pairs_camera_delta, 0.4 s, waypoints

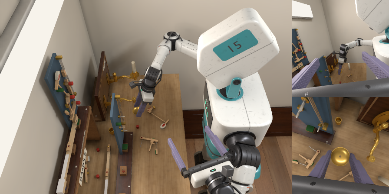R -41 67 1433, -28 66 70, -19 -75 64, 54. L 148 134 931, -34 -66 67, 94 -27 21, 128. Base. Camera 1275, -6 -64 -77

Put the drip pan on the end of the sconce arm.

R: position x=-21 y=-72 z=+42 rotation rx=+0.8 ry=+6.3 rz=+7.3 grip=-10 | L: position x=+0 y=+0 z=+0 rotation rx=+0.0 ry=-0.1 rz=-0.1 | base forward=+0 left=+0 turn_left=+0.0
